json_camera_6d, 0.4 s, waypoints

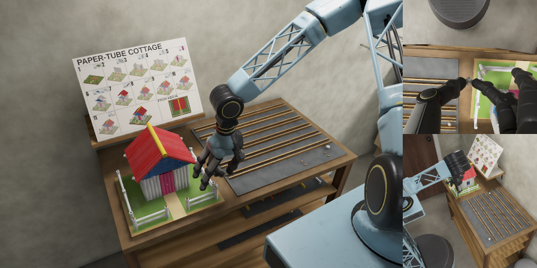R 80 126 1025, 3 78 62, -91 28 -30, 10, tips 0 -20 176, 30 95 176, 0 14 177, -30 95 176. Base. Camera 870, -3 -79 -62
{"arm": {"position": [0.080, 0.126, 1.025], "rotation": [0.410, 0.558, -0.722, -0.912, 0.278, -0.303], "gripper": 0.010, "thumb": [0.000, -0.020, 0.176], "index": [0.030, 0.095, 0.176], "middle": [0.000, 0.014, 0.177], "ring": [-0.030, 0.095, 0.176]}, "base": [0.000, 0.000, 0.000]}

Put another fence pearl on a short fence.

{"arm": {"position": [-0.011, 0.161, 0.988], "rotation": [0.410, 0.547, -0.730, -0.912, 0.273, -0.308], "gripper": 0.000, "thumb": [0.000, -0.013, 0.173], "index": [0.030, 0.095, 0.176], "middle": [0.000, 0.006, 0.175], "ring": [-0.030, 0.095, 0.176]}, "base": [0.000, 0.000, 0.000]}
